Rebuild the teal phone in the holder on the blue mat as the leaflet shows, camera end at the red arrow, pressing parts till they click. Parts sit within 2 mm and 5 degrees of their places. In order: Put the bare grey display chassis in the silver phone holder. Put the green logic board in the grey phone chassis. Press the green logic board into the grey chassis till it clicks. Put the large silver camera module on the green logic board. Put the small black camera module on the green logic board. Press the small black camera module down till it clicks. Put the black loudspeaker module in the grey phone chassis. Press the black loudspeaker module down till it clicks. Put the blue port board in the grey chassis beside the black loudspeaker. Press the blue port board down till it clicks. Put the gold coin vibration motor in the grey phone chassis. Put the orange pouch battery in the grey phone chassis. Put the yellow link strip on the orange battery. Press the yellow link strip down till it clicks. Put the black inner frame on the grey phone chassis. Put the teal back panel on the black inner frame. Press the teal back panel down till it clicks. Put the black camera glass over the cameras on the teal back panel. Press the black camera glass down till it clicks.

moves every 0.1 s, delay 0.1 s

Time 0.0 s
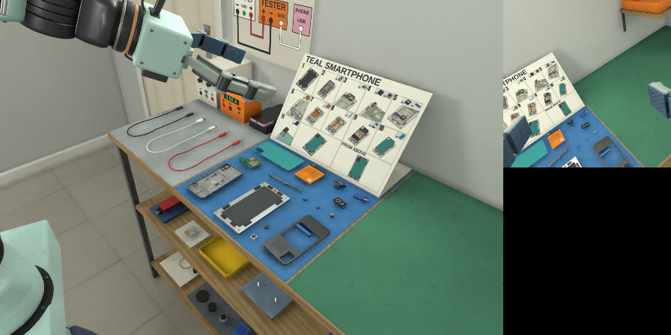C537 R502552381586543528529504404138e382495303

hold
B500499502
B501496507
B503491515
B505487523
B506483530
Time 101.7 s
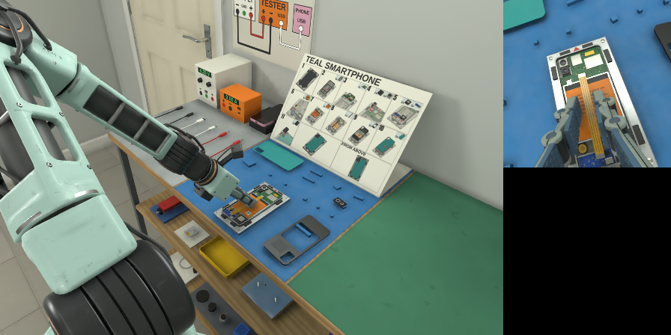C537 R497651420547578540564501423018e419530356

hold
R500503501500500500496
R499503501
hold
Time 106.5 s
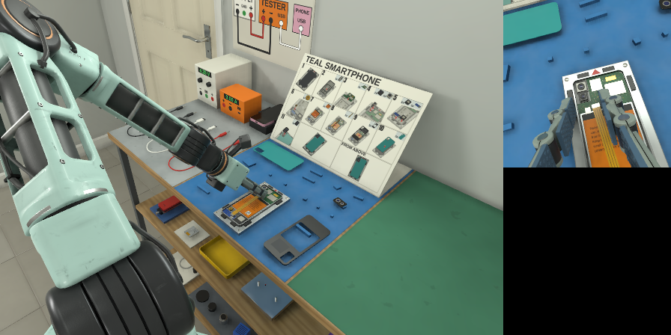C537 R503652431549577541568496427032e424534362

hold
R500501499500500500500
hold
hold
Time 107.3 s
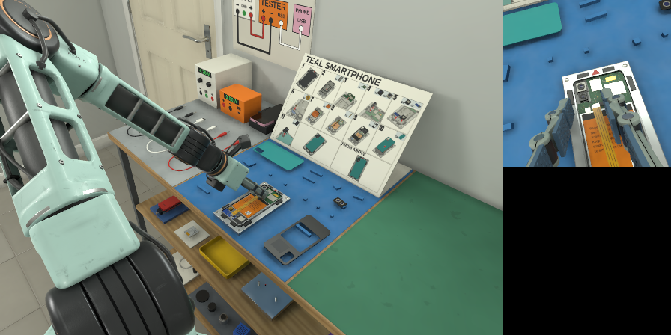C537 R503652431549576542568496427038e423534362

R499495498
R497490496
R492488488500498502500
R487489480500497503480
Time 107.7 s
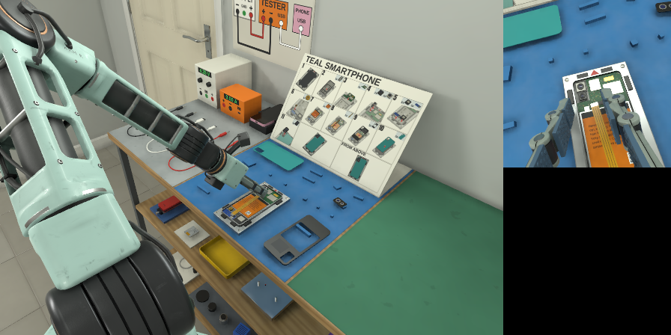C537 R501649429549577542568496427038e423532360

R487495478500497503500
R489502482500497503500
R493506489500498502500
R497506494500499501500
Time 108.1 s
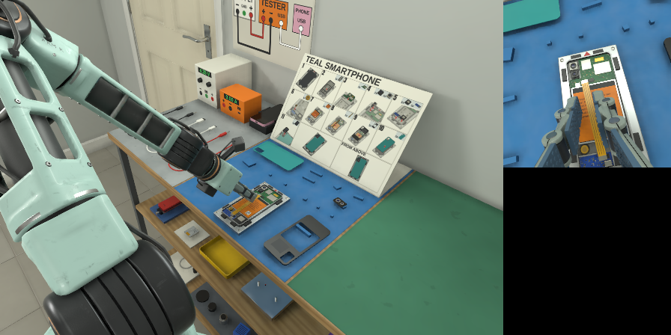C537 R496648420543579544572500430018e421527354

R499504498
hold
hold
hold
R501503501
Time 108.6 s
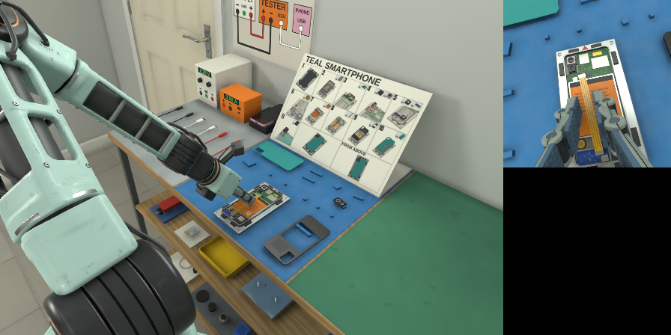C537 R496649419542579544572500431018e419528354

R501506502
R501506502
R500504501
R500503500
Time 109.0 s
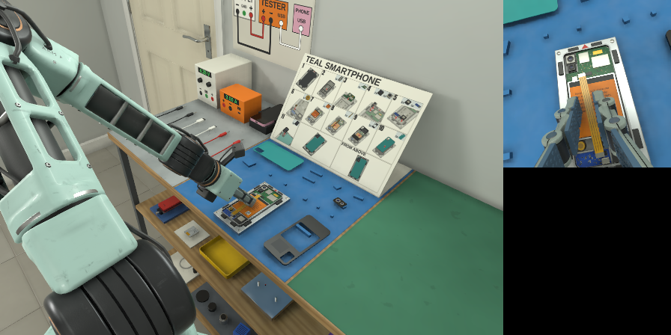C537 R496651420542579544572500431018e419530356

R500503500
hold
hold
R500503500500499500491
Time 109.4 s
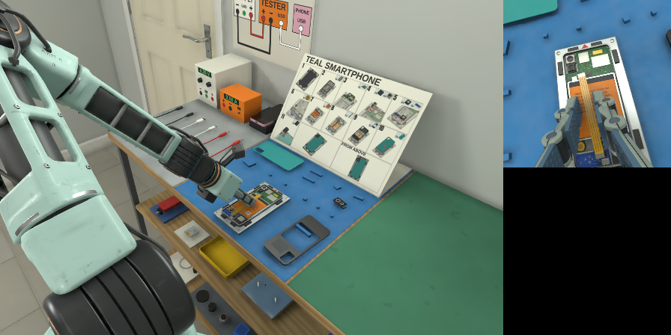C537 R496651420543579545572501431018e418531356

hold
hold
hold
R499502501499500500497
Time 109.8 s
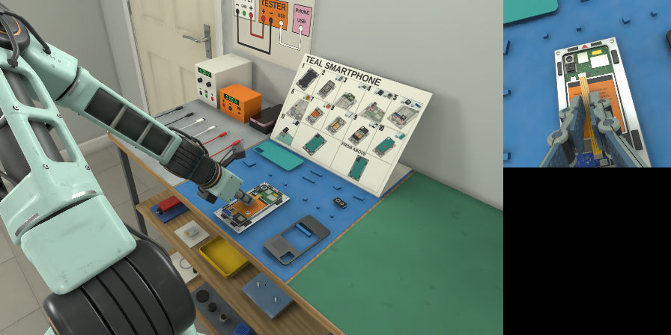C537 R496651420542578545572501431009e418531356

hold
R499502501500500501500
hold
hold
